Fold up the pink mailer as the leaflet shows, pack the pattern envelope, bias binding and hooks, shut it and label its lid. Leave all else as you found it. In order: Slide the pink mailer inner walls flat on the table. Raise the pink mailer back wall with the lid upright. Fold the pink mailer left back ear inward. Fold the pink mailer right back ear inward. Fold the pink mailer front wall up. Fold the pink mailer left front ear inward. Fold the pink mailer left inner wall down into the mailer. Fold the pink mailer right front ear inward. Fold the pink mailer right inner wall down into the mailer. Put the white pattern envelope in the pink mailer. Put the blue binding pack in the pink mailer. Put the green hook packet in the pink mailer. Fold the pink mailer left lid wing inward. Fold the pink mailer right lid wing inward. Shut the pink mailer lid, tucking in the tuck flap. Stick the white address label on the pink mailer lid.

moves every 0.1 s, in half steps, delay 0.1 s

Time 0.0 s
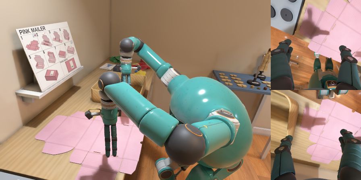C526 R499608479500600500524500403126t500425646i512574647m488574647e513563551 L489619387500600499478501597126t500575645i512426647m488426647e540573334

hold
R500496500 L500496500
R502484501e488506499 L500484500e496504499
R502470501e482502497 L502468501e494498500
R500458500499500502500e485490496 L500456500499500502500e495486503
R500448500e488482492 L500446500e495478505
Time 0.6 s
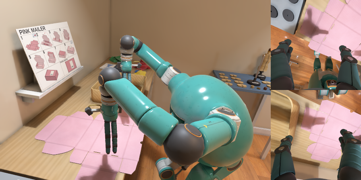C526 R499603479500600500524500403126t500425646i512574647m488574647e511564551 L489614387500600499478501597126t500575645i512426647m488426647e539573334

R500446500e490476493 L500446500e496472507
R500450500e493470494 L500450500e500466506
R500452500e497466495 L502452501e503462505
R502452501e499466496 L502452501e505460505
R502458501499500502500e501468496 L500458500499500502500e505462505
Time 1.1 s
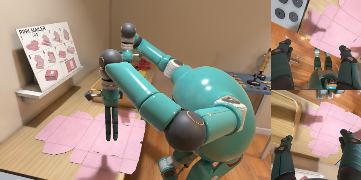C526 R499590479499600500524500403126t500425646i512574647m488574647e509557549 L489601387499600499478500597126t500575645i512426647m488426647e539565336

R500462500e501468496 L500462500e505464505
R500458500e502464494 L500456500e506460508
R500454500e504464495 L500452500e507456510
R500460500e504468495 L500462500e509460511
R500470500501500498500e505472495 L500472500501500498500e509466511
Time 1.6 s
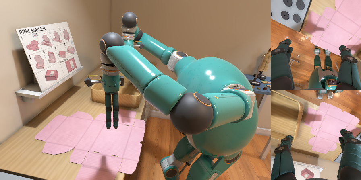C526 R499577479498600499524500403126t500425646i512574647m488574647e510547548 L489587387498600499478501597126t500575645i512426647m488426647e541554338

R498482499e505480495 L498484499e509472511
R496498499501500496500e496504493 L496502499501500498500e502494507
R496506499e492512492 L498508499501500498500
hold
hold
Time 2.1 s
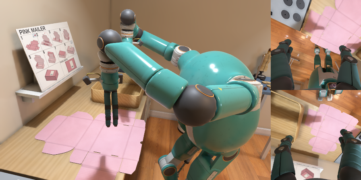C526 R499575479501600500524500403126t500425646i512574647m488574647e510545547 L489587387501600500478501597126t500575645i512426647m488426647e542550340

hold
hold
B499502497
B498507492
B496513484
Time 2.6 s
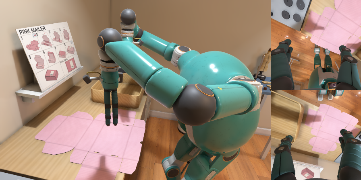C526 R499574479501600500523500403126t500425646i512574647m488574647e510545547 L489586388500600499478501598126t500575645i512426647m488426647e542549339

B494519477
B492524471
B491528466
B490531461
B489534457
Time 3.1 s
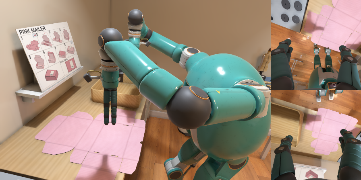C526 R509574479500600500513500401126t500425646i512574647m488574647e525545545 L489586389500600499488501599126t500575645i512426647m488426647e538549336

B489536456
B489537455
B489537455
L498500500 B489536456
B490533459
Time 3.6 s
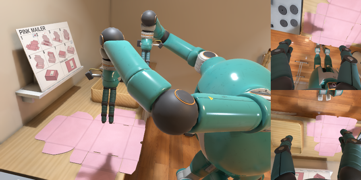C526 R524574476500600500497500400126t500425646i512574647m488574647e551545540 L490586391500600499505501600126t500575645i512426647m488426647e529549331

B491530463
B492526467
B493521473
B495516480
B496511487
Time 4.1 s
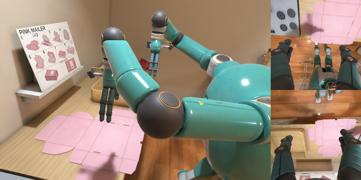C526 R535574472500600500484500401126t500425646i512574647m488574647e571545532 L491586392500600500517500599126t500575645i512426647m488426647e522549328

B498505494
hold
hold
hold
hold
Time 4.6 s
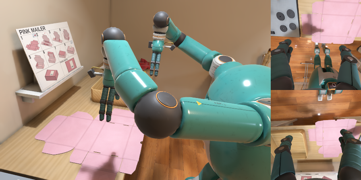C526 R537574472500600500483500402126t500425646i512574647m488574647e574545530 L491586393500600500519501598126t500575645i512426647m488426647e520549327

hold
hold
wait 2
L503502504502500500500
L505506509506498497500
L508512517509494493500
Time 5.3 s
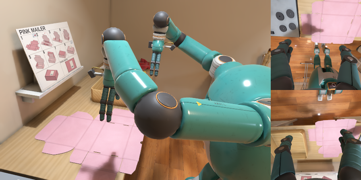C526 R537574472500600500483500401126t500425646i512574647m488574647e574545530 L491586393500600501519499598126t500575645i512426647m488426647e520549327

L514518526515492490500
L519522536520488485500e497520496
L522522543524484481500e499520494
L527522551527482478500e499524494
L532520556531478474500e499532492
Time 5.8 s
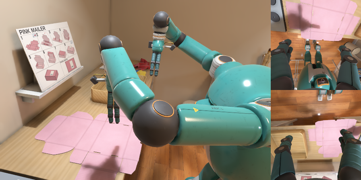C526 R537574472500600500483500402126t500425646i512574647m488574647e574545530 L496591402512598518506481598126t500575645i512426647m488426647e520554327

L537516561534474467500e499538490
L537510565537468459500e500542488
L536500568538464452500e502546488
L532490568537460446500e504548487
L528482567538456438500e506554485
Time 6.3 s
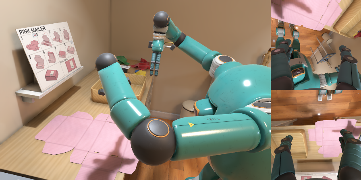C526 R537574472500600500483500401126t500425646i512574647m488574647e574545530 L506593420534577553468456584126t500575645i512426647m488426647e520563324

L517472562537452430500e508556483
L502464554536448422500e512558482
L484458545534446414500e515562480
L464458531533446406500e517562479
L444464520532446399500
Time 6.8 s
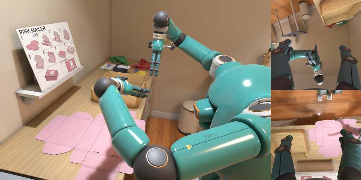C526 R537574472500600500483500401126t500425646i512574647m488574647e574545530 L508584435538533587415475547126t500575645i512426647m488426647e522578320

L424466509532448395500
L409470497533450388500
L399476488535454386500
L395480482540458383500
L394482477546462380500
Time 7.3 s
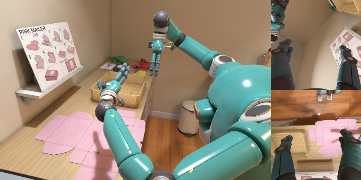C526 R537574472500600500483500402126t500425646i512574647m488574647e574545530 L484573436492480598426567508126t500575645i512426647m488426647e527594317

L395490472550468380500
L401504469552474382500
L411526468556476381500e515550534
L427548466556478383500e517548534
L441564466555480385500
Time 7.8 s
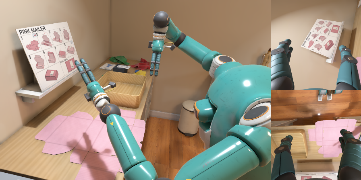C526 R537574472500600500483500402126t500425646i512574647m488574647e574545530 L458574429444476580511593535126t500575645i512426647m488426647e531607322

L457578470549480390500
L474584473542480397500e512532529
L489584477533482406500e507518519
L497578476523482418500e500504512
L506570473512482428500e495496507
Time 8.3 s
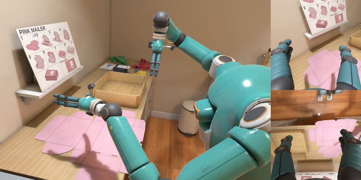C526 R537574472500600500483500401126t500425646i512574647m488574647e574545530 L448597420425519563566519573126t500575645i512426647m488426647e535616329

L512562468503484435500e490486497
L515554464494486444500e487478492
L519546459489488453500e486474488
L520540455486488458500e488474486
L522532453483490462500e486472486
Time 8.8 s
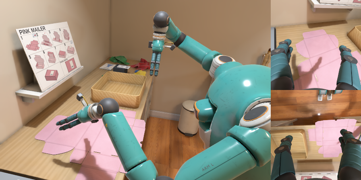C526 R537574472500600500483500401126t500425646i512574647m488574647e574545530 L452614410437557552556487582126t500575645i512426647m488426647e533612328

L522524455483492468500e488474486
L520520457484492472500e490476487
L519514461486492476500e492478489
L519510465487494480500e493480491
L516510471490494483500e495486491
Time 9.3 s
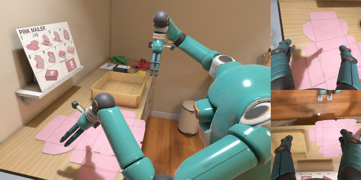C526 R537574472500600500483500402126t500425646i512574647m488574647e574545530 L458620398451579538545485588126t500575645i512426647m488426647e530606325

L513506476492496487500
L510504482495498491500
L505500491495498495500
L501500496
hold
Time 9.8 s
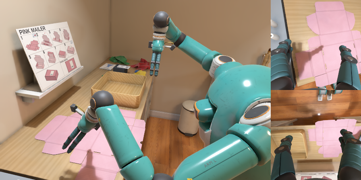C526 R537574472500600500483500401126t500425646i512574647m488574647e574545530 L461621394458585532541486590126t500575645i512426647m488426647e529603323

hold
hold
R478522503492528499500t500506500i500494500m500494500e513494506 L500530500t500493500i500507500m500507500
R456544506483556496500t500512500i500488500m500488500e516502510 L500560500t500488500i500512500m500512500
R445552510481568497500t500511500i500489500m500489500e512516512 L500574502t500489500i500511500m500511500
R447552509481568497500t500509499i500490499m500490499 L498570502t500491500i500511500m500511500
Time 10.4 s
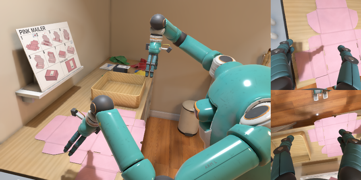C526 R534577472501600496469496405124t500429646i512570647m488570647e576545531 L461625393458585532541487590124t500571646i512430647m488430647e531606323

R449552507481568497500t500507500i500489500m500489500 L500570500t500493500i500511500m500511500
R449550507481568497500t500506500i500489500m500489500 L500562500t500494500i500511500m500511500
R449552507480568499500t500506500i500488500m500488500 L502540500t500494500i500511500m500511500
R449552509480568499500t500507500i500489500m500489500 L500514500t500494500i500511500m500511500
R449552509481568497500t500507500i500489500m500489500 Lt500493500i500511500m500511500
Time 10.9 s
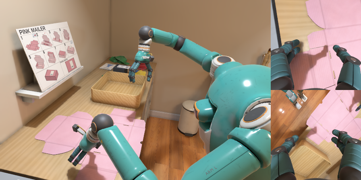C526 R518592474496597477415484449090t500443646i512550647m488550647e577552534 L461644394458585532541487590090t500557646i512449647m488449647e535613323

R449552507481568497500t500508500i500495500m500495500 L500500500t500492500i500504500m500504500
R450552505481568497500t500508500i500495500m500495500 Lt500491500i500505500m500505500
R450552507482568499500t500509500i500496500m500496500 Lt500491500i500504500m500504500
R450552505482568499500t500499500i500499500m500499500 Lt500496500i500500499m500500499
R450552505481568497500t500507499i500492499m500492499 Lt500494499i500508499m500508499
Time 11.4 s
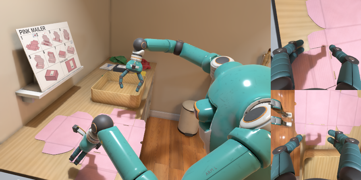C526 R504606475481593467402484512068t500455646i512540647m488540647e578559535 L461644393458585532541487590068t500545646i512460647m488460647e535613323

R448552505481568497500t500503500i500499500m500499500 Lt500498500i500502500m500502500
R448552505482568499500t500504500 Lt500493499i500506500m500506500
R450552505480570499500t500502500 Lt500498500i500498500m500498500
R450550505479570497500e484522490 Li500498500m500498500
R450550505481568497500
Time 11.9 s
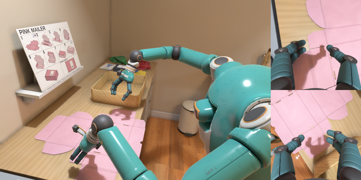C526 R490620477463588469429495570061t500459646i512538647m488538647e575567534 L461644394458585532541487590056t500538645i512465646m488465646e535613323

R448550505482568499500
R448552503481570497500
R452554503481566497500
R470562502490540499500
R490570501496514501500
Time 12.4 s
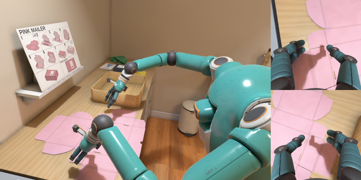C526 R476634478451585481483512598060t500460645i512538647m488538647e568576528 L461644394458585532541487590059t500539646i512462646m488462646e535613323

R500548502
Re500502498
hold
hold
hold
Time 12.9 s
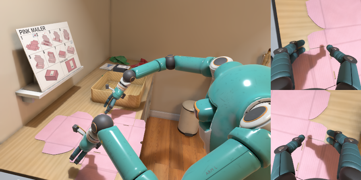C526 R474643478450585482489514598060t500460645i512538647m488538647e567580526 L461643394457585532541487590059t500539646i512462646m488462646e536613323

hold
R500522502500502500500 L495512507502502500500
R501544504500504500500 L492526513
R501538504 L494536513500502500500
R498512502 L497534506500502500500
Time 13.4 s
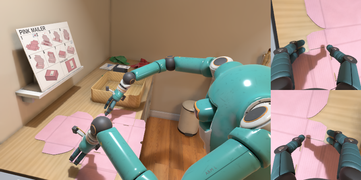C526 R475649479450585483491514599060t500460645i512538647m488538647e567583526 L460647395458585533542486590059t500539646i512462646m488462646e536614324

R500508500 L500530500
R500514500 L500522500
R500512500 L500512500
hold
Lm500499501
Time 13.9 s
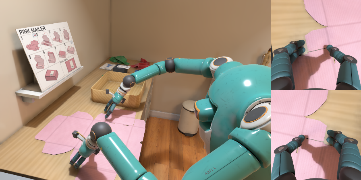C526 R474652479450585483491514599060t500460645i512538647m488538647e567585525 L459652396458585533542486590059t500539646i512462646m488463646e537616325

hold
R504502497 L504508501
R519502489 L523506505
R536504481500500500500 L543504506m500498501e515512480
R545504478 L554504498500498498500m500499501
R549504475e518496516 L555506490
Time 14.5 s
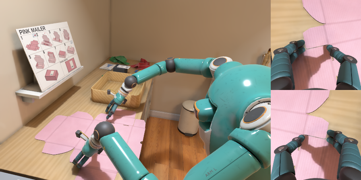C526 R478652477449585484491513599061t500460645i512538647m488538647e568585527 L463652396458584533543486589060t500539646i512462646m488462646e538617324

R547504473m500499500 L552506483
R547504473 L549506477m500501501
R546504469m500497500 L549506473m500502501
R542504470m500496500 L547506473
R527504480m500495500 L530506482m500502500
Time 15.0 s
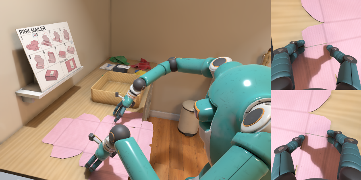C526 R490652471449585484491513599062t500460645i512538647m488541647e573585530 L476652392457584532542487590060t500539646i512462646m488460647e545620315

Rm500495500 Lm500502500
Rm500494500
hold
R501504496 Lm500502500
R501506496m500495500
hold
R505506495m500494500 L504506501m500502499
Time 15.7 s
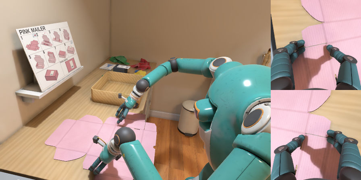C526 R493652468449585484491513599061t500460645i512538647m488539646e574585530 L480652389457585532542487590059t500539646i512462646m488462647e548621312

R512506496 L508506501502502498500
R516506496498502498500 L510506501
R514506496 L508504501502502498500m500502500
hold
hold
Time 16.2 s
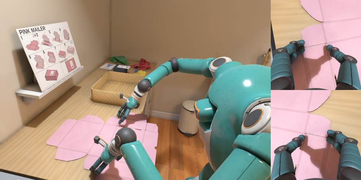C526 R495652468449585485491513599060t500460645i512538647m488537646e575586531 L481652389458585533543487589060t500539646i512462646m488461646e548621312

R504506497
Lm500503501
R505500493 L498498502
R515472480497494496500e497478505 L478466501513494492500
R529442462499484496500e493460505 L453434498526486486500m500503500
R551448442501474494500m500500501 L435442495538478481500m500501500
R576480423503466490500m500503500 L426476492545474478500m500499500
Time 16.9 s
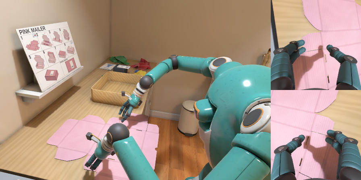C526 R499646464451586482486513598059t500460645i512538647m488534647e574581532 L476645390461584539538476589059t500539646i512462646m488463647e545619313

R585498413503462490500m500504500 L422494491549472475500
R585498411503460490500e475502481 L424496488551470475500
R585498411503460490500e466500474 L426498490551470475500
R585498411505460489500e461504467 L426502492549470475500
R585500411505460489500e456510458 L428522506543474478500
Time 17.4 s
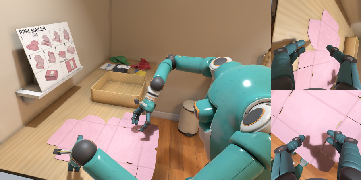C526 R523643439469590469452513587060t500460645i512538647m488538647e569580528 L454641388466567566502430571059t500539646i512462646m488463647e542620320

R579502414503460490500 L436540517536480483500
R569530430503468490500 L462538515521488489500
R551550448501476494500 L486514504
R528548472499486496500
R509534491
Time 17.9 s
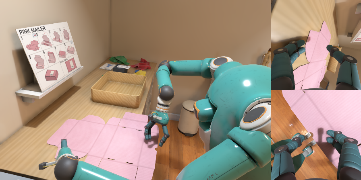C526 R542649421486593465430515569060t500460645i512538647m488538647e559587516 L443646390464555575485417554059t500539646i512462646m488463647e537619331

R500524500
R500522500 L499502504
R500516500 L493502523
L488500544
L485500555
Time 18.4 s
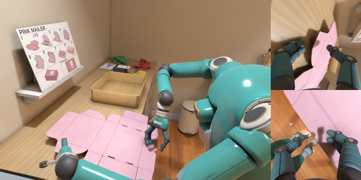C526 R542654420486593465429515569061t500460645i512538647m488538647e559592515 L443647393464555575485417554059t500539646i512462646m488463647e537619332

R498494500500502502500t500496500i500505500m500505500 L487500552
R490460501495504509500t500491500i500510500m500512500e500478512 L490500532
R478430505488506518500t500491500m500514500e508466525
R461444508480510531500m500508500e532488538 L500500500
R445478510473514540500m500501500
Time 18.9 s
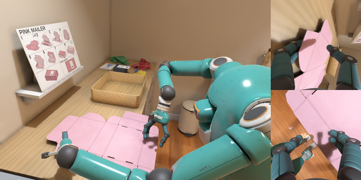C526 R538645421476589461430513571078t500452646i512546647m488549647e560588518 L440647402464556575485417554059t500539646i512462646m488462647e533617339

R439500511470516547500
R443506510468516549500 Lm500499499
R445506508468516549500
R445510508470516549500
R450526505472516544500e600618482
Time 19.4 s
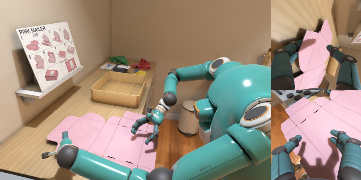C526 R522644423438557446438505578080t500451645i512548647m488549647e577602526 L440647402464556575485417554060t500539646i512462646m488462646e534616339

R460544506477514538500e612626460 Lm500501500
R478550505487508522500e591598459
R492542503495504509500e553554472
R498538500e528528482
R500538500e518518485 Lm500501501
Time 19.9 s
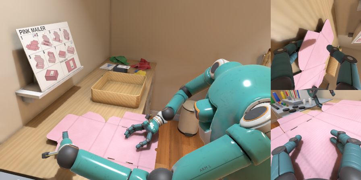C526 R514652424423534446443503582080t500451645i512548647m488548646e599626519 L440647402464556575485417554060t500539646i512462646m488461646e533617339

R502536500499500496500
hold
R500534502m500498501
hold
Lm500502500
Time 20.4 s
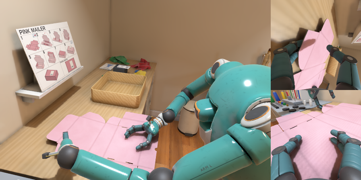C526 R514653424422531446443498582080t500451645i512548647m488549646e601628517 L441647402464556575485417554060t500539646i512462646m488461647e534616339

hold
Rm500497502 L494498501
L492498501m500503499
hold
Rm500496502
hold
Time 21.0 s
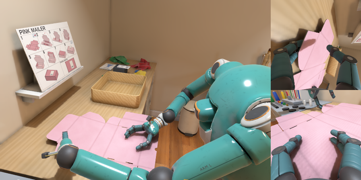C526 R514653424421531447443498582080t500451646i512548647m488549646e601629517 L440647402464556575486417554060t500539646i512462646m488461646e533616339

hold
L503494508502516514500
L510484515506534527500m500503500
L518470512509540535500
Rm500496502 L525458507510538539500
L530454500512536541500
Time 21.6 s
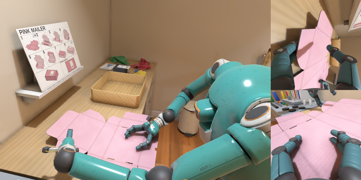C526 R514653424421531447443498582080t500451646i512548647m488549646e601629517 L444642404472545584515415551060t500539646i512462646m488461646e533615340

L534454497512536541500
Rm500495501 L538452495506538540500i500501500m500504500
L543452492500538540500m500505500
L549452489500538540500
L555456486499538538500i500502500
